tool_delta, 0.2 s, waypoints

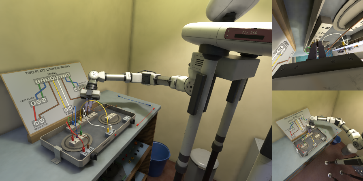R -245 453 813, 2 71 -70, 100 1 3, 7. Base. Camera 539, 3 35 94, 100 -9 0

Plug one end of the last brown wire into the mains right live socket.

R503500504499500499493 B500500500
